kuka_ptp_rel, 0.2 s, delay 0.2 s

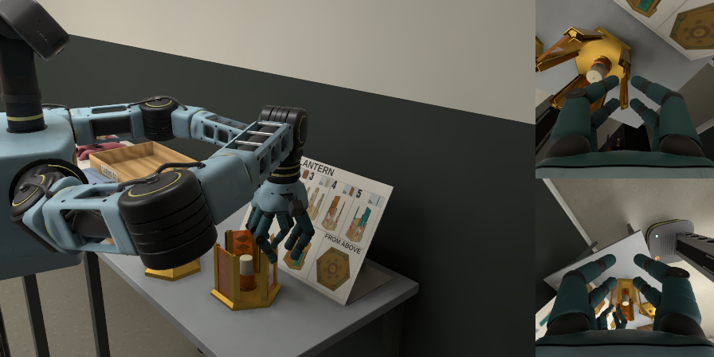R joints 127 67 -113 112 -73 95 54, 427 -293 271, 0 0 -100, -98 18 0, 22, tips 18 -19 131, 19 20 131, -19 19 131, -19 -19 131. L joints 94 -2 -99 58 -81 84 15, 523 -49 156, 0 0 -100, 72 -70 0, 14, tips 18 15 131, 19 -15 131, -19 -15 131, -19 15 131. Torso joints 698. Base. Camera 61 -1004 704, 40 84 -35, 90 -43 1

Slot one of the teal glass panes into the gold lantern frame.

R: GRIP(22.3)
L: PTP_REL {A1 1.64, A2 10.18, A3 -0.44, A4 10.25, A5 0.20, A6 0.45, A7 6.92}
L: GRIP(15.1)
